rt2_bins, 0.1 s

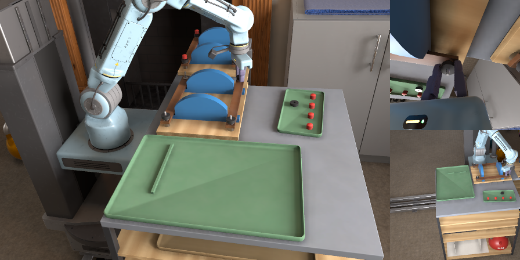R 508 192 59, 0 0 -100, -43 90 0, 25. Base. Camera 638 -971 654, -21 79 -58, 98 21 -6

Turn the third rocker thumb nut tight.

0 130 128 128 129 128 85 255 128 128 128
